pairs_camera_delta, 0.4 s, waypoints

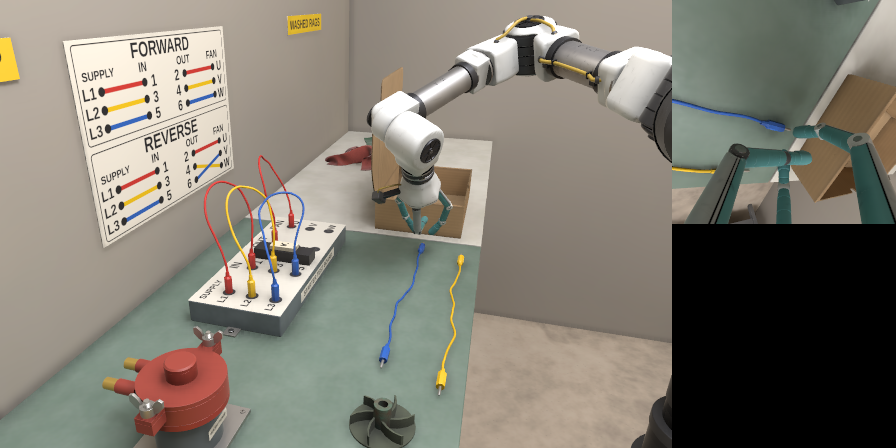R 188 21 1135, 17 57 81, 27 -82 51, 34, tips 0 31 183, 17 10 200, -17 10 200. Base. Camera 514, 0 -92 -40

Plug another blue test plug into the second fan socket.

position x=-3 y=+39 z=+8 rotation rx=-0.1 ry=-1.2 rz=-0.6 grip=+1 thumb thumb_x=+0 thumb_y=+0 thumb_z=+0 index index_x=+0 index_y=+0 index_z=+0 middle middle_x=+0 middle_y=+0 middle_z=+0 | base forward=+0 left=+0 turn_left=+0.0
